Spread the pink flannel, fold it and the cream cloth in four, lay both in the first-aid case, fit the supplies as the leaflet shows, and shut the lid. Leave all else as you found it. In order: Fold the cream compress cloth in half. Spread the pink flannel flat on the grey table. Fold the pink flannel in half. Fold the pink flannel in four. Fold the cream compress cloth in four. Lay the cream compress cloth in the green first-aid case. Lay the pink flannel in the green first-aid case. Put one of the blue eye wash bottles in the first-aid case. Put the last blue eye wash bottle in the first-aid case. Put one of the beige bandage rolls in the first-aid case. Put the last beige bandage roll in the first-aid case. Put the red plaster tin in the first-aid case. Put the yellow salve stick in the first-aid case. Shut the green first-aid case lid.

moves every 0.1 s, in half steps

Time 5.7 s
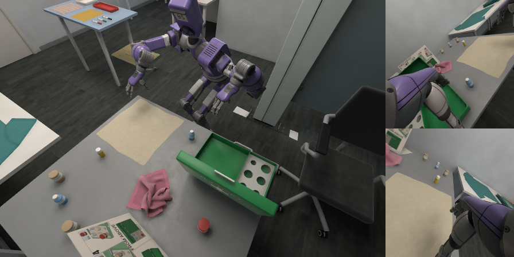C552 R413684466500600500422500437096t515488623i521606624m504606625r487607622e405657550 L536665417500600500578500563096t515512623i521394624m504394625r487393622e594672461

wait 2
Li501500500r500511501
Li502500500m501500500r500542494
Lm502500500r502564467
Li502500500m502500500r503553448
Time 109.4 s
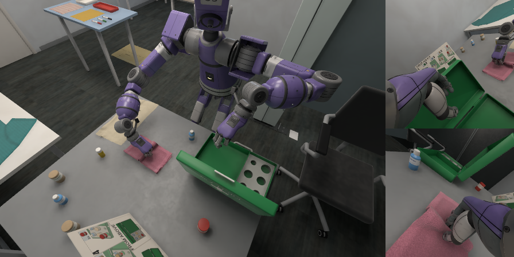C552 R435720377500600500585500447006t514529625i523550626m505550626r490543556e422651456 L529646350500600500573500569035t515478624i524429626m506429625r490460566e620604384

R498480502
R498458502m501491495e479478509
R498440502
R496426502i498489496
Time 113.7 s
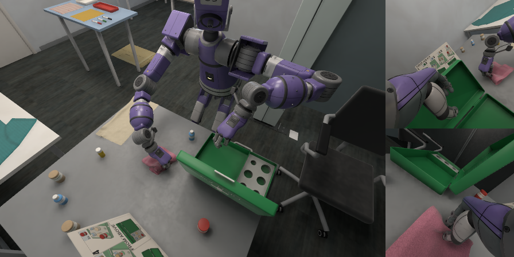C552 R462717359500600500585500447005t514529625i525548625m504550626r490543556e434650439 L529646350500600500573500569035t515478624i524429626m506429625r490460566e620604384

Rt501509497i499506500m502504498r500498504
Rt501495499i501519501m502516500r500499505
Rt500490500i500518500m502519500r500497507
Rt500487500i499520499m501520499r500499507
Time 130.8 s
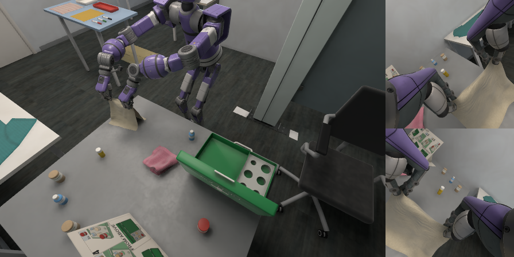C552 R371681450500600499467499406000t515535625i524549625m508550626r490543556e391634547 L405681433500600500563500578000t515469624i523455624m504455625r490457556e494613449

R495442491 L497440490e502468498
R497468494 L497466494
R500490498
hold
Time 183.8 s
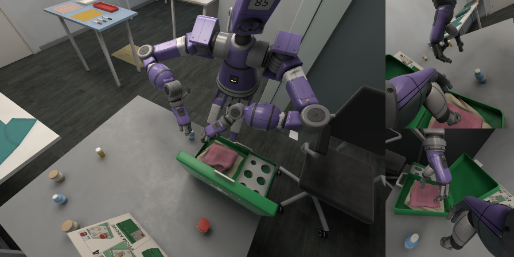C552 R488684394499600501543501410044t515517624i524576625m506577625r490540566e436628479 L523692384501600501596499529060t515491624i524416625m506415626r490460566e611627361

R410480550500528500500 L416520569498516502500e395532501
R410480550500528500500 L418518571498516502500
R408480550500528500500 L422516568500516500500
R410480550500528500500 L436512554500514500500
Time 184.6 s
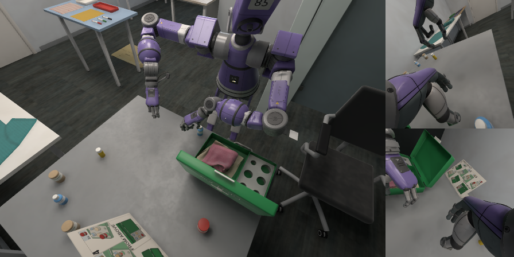C552 R450675415499600500501500400044t515517624i524576625m506577625r490540566e442602511 L496697406500600500599500511060t515491624i524416625m506415626r490460566e582636365

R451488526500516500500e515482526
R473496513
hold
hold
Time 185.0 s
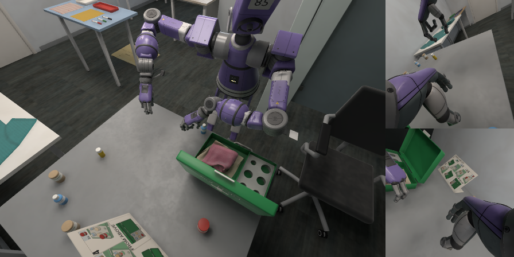C552 R441673420500600500492500400044t515517624i524576625m506577625r490540566e444599514 L496697406500600500599500511060t515491624i524416625m506415626r490460566e582636365

hold
hold
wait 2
L515500508500508500500
L531500520500516500500e517490492
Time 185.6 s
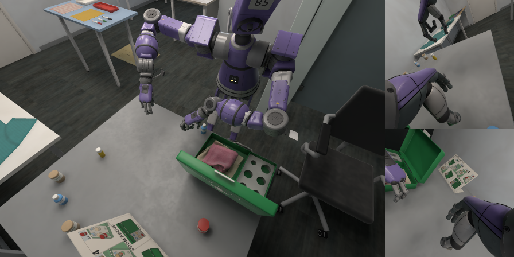C552 R441673420499600500492500400044t515517624i524576625m506577625r490540566e444599514 L498697407500600500600500509060t515491624i524416625m506415626r490460566e583635365

L546500530500522500500e525488491
L555500537500528500500e531488490
L557500539500528500500e531490492
L555500537500526500500
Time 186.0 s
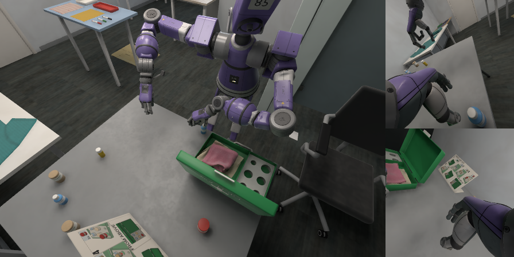C552 R441673420499600500492500400044t515517624i524576625m506577625r490540566e444600514 L509697414499600500600501491060t515491624i524416625m506415626r490460566e589633362

L544500533500522500500
L531500524502516498500
L518500512502510498500
hold
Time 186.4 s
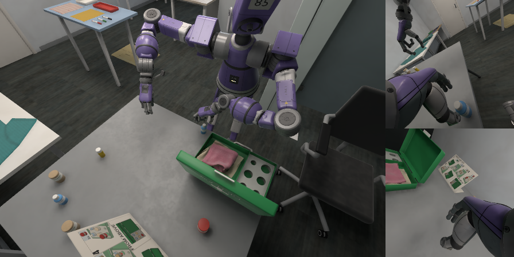C552 R441673420499600500492500400044t515517624i524576625m506577625r490540566e444600514 L516697419500600500598500478060t515491624i524416625m506415626r490460566e592632362

hold
hold
hold
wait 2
L500522500t500495500i500506500m500505499
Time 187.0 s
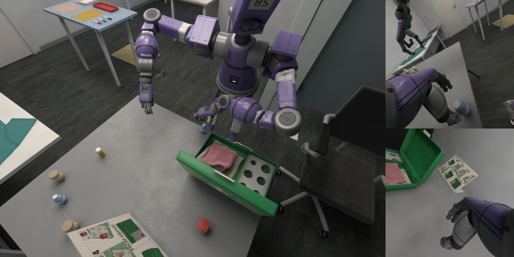C552 R441673420499600500492500400044t515517624i524576625m506577625r490540566e444600514 L516697419500600501597500478060t515491624i524416625m506415626r490460566e592632362

L498542500
L500554502m500505500
L500552500t500496500i500505500m500505500
L500550500t500496500i500505500m500505500e502528512
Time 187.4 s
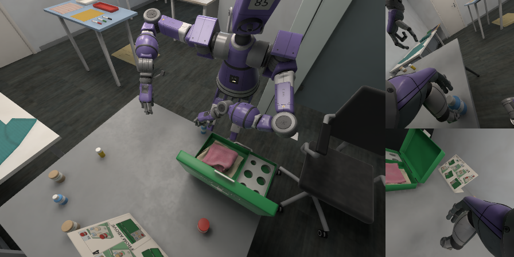C552 R441673420499600500492500400044t515517624i524576625m506577625r490540566e444600514 L516709419500600501597500478048t515485624i524423625m506422625r490460566e593639364

L500542500t500496500i500505500m500505500e499520508
L500524500t500496500i500505500m500505500
Lt500496500i500504500m500505500
Lt500496500i500504500m500505500
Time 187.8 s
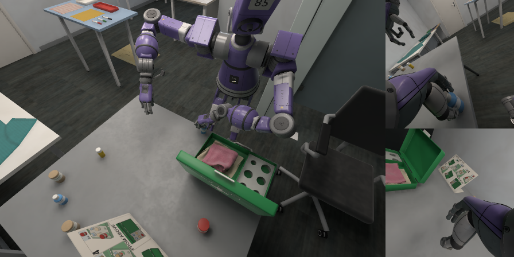C552 R441673420499600500492500400044t515517624i524576625m506577625r490540566e444600514 L516713419500600501597500478038t515481624i524428625m506427625r490460566e593642365

L500500500t500496500i500504500m500505500
Lt500496500i500504500m500505500
Lt500496500i500504500m500505500
Lt500501500i500504500m500499500
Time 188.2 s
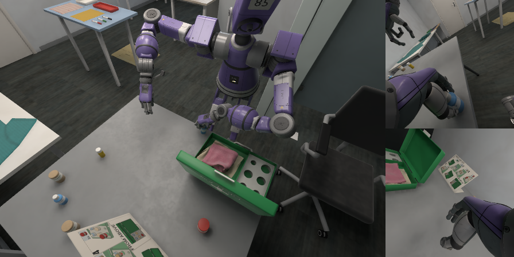C552 R441673420499600500492500400044t515517624i524576625m506577625r490540566e444600514 L516713419500600501597500478031t515478625i524433625m506432626r490460566e593642365

Li500502500m500499500
Lt500492498i499502499m500504498r500500499
Lt501483497i499504499m500508498r500500497
L500496500t501488498i499502499m500505498
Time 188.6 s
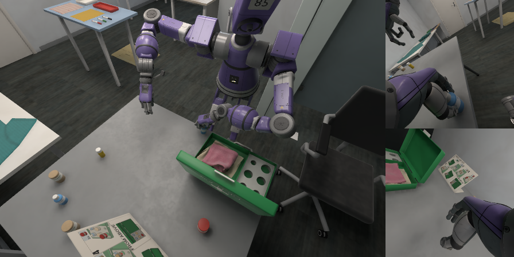C552 R441673420499600500492500400044t515517624i524576625m506577625r490540566e444600514 L516713419500600501597500478029t515477624i524433625m507432625r490460564e593642365

L500474498t501489498i499504499m500505498r500500497
L501450494t501489498i499506499m499507498r500500497
L511436474498498500500t501487497
L520430453500496500500t501486497m500508498r500500497
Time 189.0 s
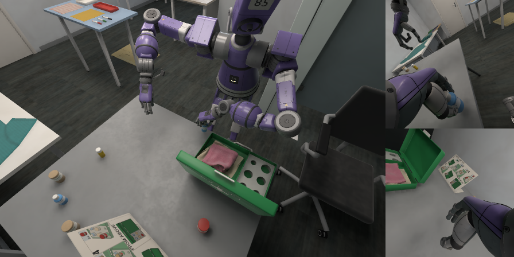C552 R441673420499600500492500400044t515517624i524576625m506577625r490540566e444600514 L517704417500600500598500478029t515477624i523433625m506432625r490460561e595635363

L530430434500494500500t501484496i499507498m500509497r500499497e555418475
L536436421500492500500t501482495i499508497e568412481
L546444414500492500500i499509497m500510496r500499497
L551454413500492500500r500499498
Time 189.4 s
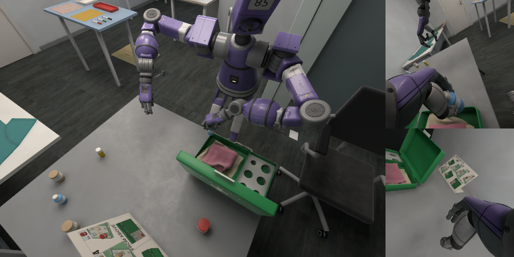C552 R441673420499600500492500400044t515517624i524576625m506577625r490540566e444600514 L526689398499600500599501484028t515476624i524434625m506433625r490459557e609618359

L555468410500492500500i499508498
L561480408500490498500
L563492409500490498500r500499499
L565500409500490498500e572476529
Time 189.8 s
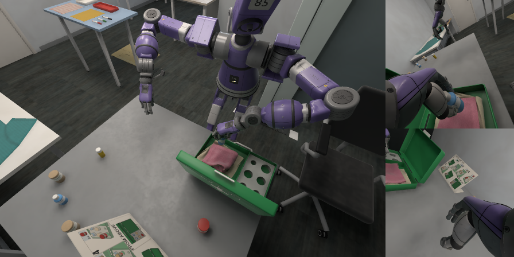C552 R441673420500600500492500400044t515517624i524576625m506577625r490540566e444600514 L539685379500600500600500491028t515476624i524434625m507433625r490458556e628607363

L567510409500490500500e571498533
L565516411500492500500e563512532
L567518409500492498500
L564518413500494498500
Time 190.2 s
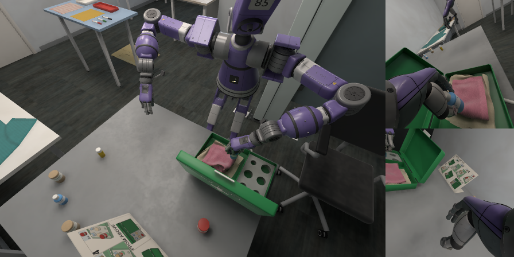C552 R441673420499600500492500400044t515517624i524576625m506577625r490540566e444600514 L551688362500600500600500497028t515476624i524434625m507433625r490457556e641608370

L563518409500494498500
L561518408500494500500
L561516406500494500500
L557514408500494500500
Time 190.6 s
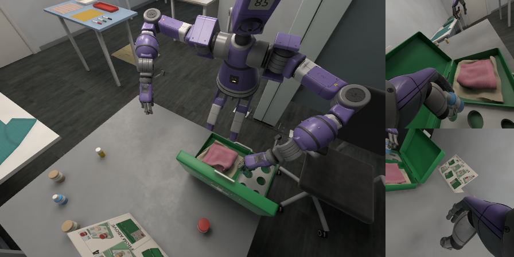C552 R441673420499600500492500400044t515517624i524576625m506577625r490540566e444600514 L566692339500600501600500503028t515476624i524434625m507433625r490457556e646612373

L555510408498494498500
L551508409498494498500e485510490
L541504424e480508486
L529504444500498500500e483508490
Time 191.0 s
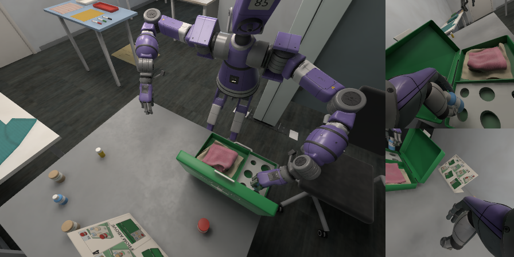C552 R441673420499600500492500400044t515517624i524576625m506577625r490540566e444600514 L576694321500600501600500506028t515476624i524434625m507433625r490457556e643615371

L515502472
L505500491
hold
L500500500498498500500
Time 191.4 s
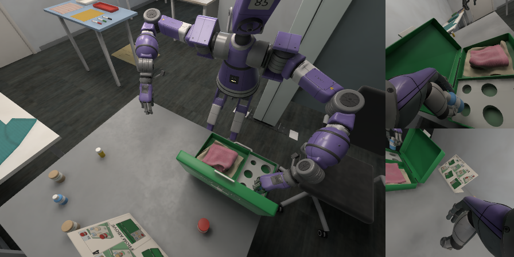C552 R441673420499600500492500400044t515517624i524576625m506577625r490540566e444599514 L577694319500600501600500507028t515476624i524434625m507433625r490457556e642616371

L500500500
hold
hold
L498522500
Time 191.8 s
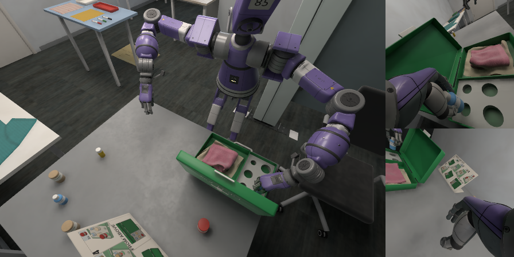C552 R441673420499600500492500400044t515517624i524576625m506577625r490540566e444599514 L577694319500600500600500507028t515476624i524434625m507433625r490457556e642616371

L498546500
R500500500 L498554502
L498546500
L500542500
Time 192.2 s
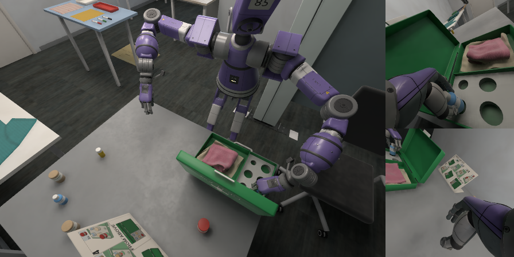C552 R441673420499600500492500400044t515517624i524576625m506577625r490540566e444599514 L577705319500600500600500507028t515476624i524434625m507433625r490457556e639621370

L500540500
L500534500
L500528500e487510494
L500518502
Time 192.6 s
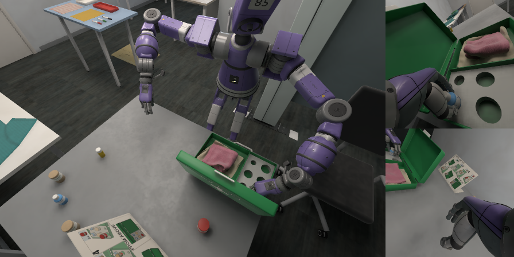C552 R441673420499600500492500400044t515517624i524576625m506577625r490540566e444599514 L577712319499600500600501507028t515476624i524434625m507433625r490457556e637625369

hold
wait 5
Rt500494500i500506500m500506500 Lt500491498i500504499m500505498
Rt500492500i500508500m500508500 Lt499500500i500501500m500501500
Lt500501500i500499500m500499500
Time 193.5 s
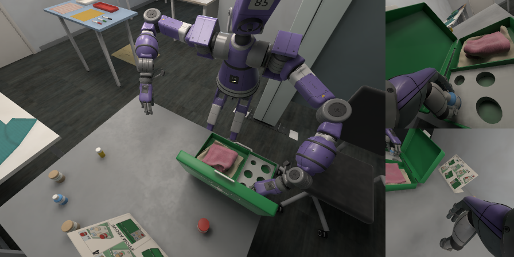C552 R441673420499600500492500400049t515515624i524579625m507579625r490540566e444600514 L577712319499600500600501507028t515477624i524434625m507433625r490457556e636625369

Lt500501500i500498500m500498500
L502504500t500501500i500497500m500498500
Lt500502500i500497500m500497500
Lt500506500i500492500m500492500r500501504
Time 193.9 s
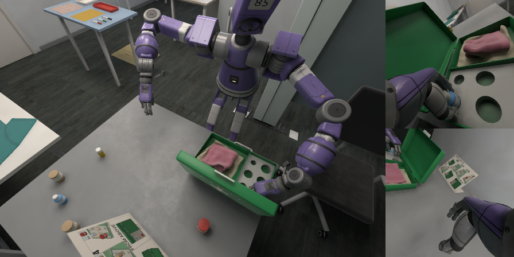C552 R441673420499600500492500400060t515509624i524584625m507584625r490540566e444600514 L577713319500600500600500507034t515479624i524431625m507430625r490457556e636625369

Lt500505500r500503506
Lt500503500m500495500r500503507
Lr500501506
Lr500500504
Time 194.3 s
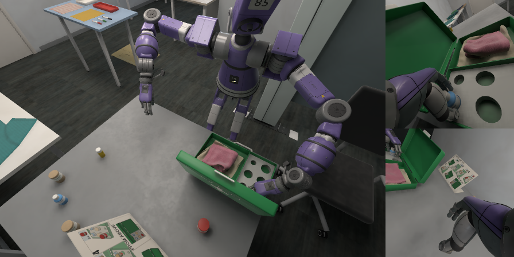C552 R441673420499600500492500400060t515509624i524584625m507584625r490540566e444599514 L577712319500600500600500507045t515483624i524424625m507423625r490460563e636625369

Lr500500503
hold
Lr500500501
L500486500
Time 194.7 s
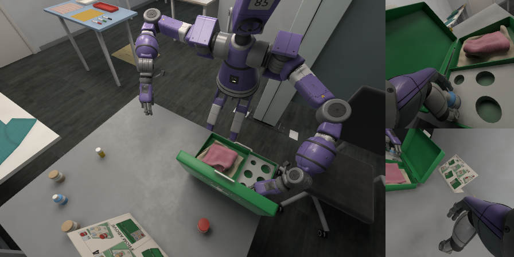C552 R441673420499600500492500400060t515509624i524584625m507584625r490540566e444599514 L577712319500600500600500507045t515484624i524424625m507423625r490460566e636625369

L500462500
L502438502
L502422504500498500500
L514412512500490500500
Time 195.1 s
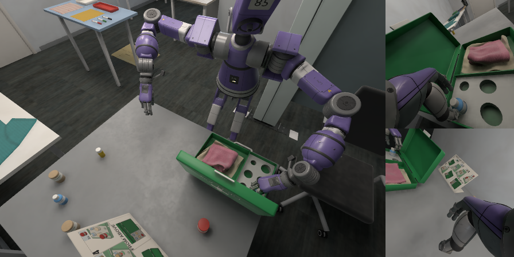C552 R441673420499600500492500400060t515509624i524584625m507584625r490540566e444599514 L578698320500600500600500509045t515483624i524424625m507423625r490460566e641619370

L532408528502478500500e566444542
L543410541502468500500
L544410545502466500500
L544410545502464500500
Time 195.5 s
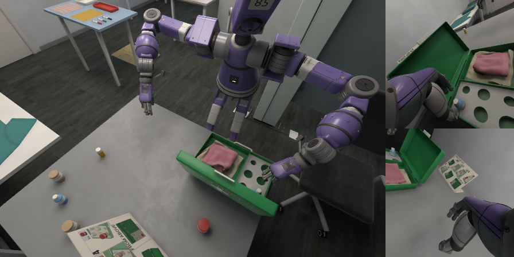C552 R441673420500600500492500400060t515509624i524584625m507584625r490540566e444600514 L587678328500600500595500531045t515483624i524424625m507423625r490460566e656609382

L546408545502464500500
L546410545500464500500
L546412543502464500500
L546412543502464500500
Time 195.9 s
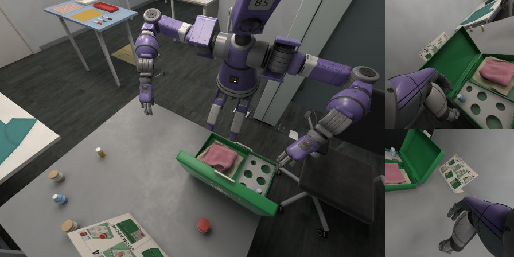C552 R441673420499600500492500400060t515509624i524584625m507584625r490540566e444600514 L597659338500600500583500555045t515483624i524424625m507423625r490460566e669610400

L543414541502466500500
L539424535502472500500
L530442528502478500500e508514529
L518464518502486500500e504512516
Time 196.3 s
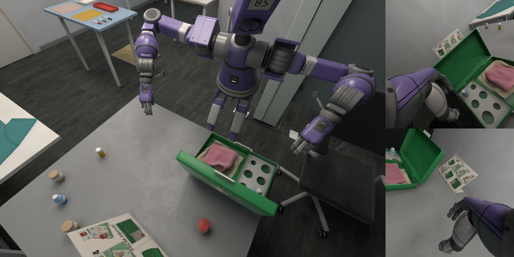C552 R441673420499600500492500400060t515509624i524584625m507584625r490540566e444600514 L604645344500600500572500570045t515483624i524424625m507423625r490460566e673613411

hold
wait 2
L500500500
hold
hold
